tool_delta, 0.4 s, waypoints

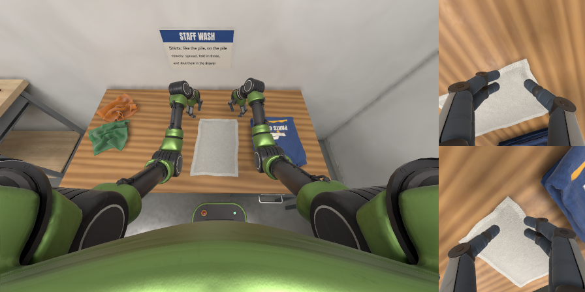R 106 711 595, 0 100 0, 79 0 -61, 40, tips 0 -29 146, 12 28 146, -12 28 146. L -144 710 595, -1 100 0, 57 0 82, 40, tips 0 29 145, 12 -28 147, -12 -28 147. Base. Head 0 63. Camera 1663, 0 89 45, 100 0 0

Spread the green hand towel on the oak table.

R501501500500500500501t500500499i500500500m500500500 L498500500500500500501t500500500i500500500m500500500 B509529512
